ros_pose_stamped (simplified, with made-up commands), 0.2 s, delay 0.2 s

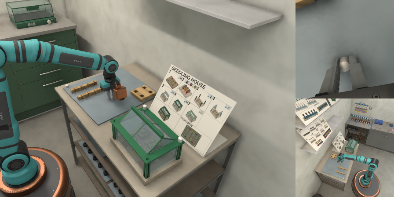R 630 -143 25, 0 0 -100, 98 -19 0, 18. Base. Camera -60 -1062 865, 60 54 -60, 69 -72 4
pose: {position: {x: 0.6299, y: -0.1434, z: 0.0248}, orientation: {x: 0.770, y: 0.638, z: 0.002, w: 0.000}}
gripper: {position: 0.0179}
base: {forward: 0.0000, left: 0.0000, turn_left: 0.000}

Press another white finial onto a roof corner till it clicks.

pose: {position: {x: 0.6170, y: -0.1622, z: 0.0682}, orientation: {x: 0.770, y: 0.638, z: 0.003, w: 0.001}}
gripper: {position: 0.0004}
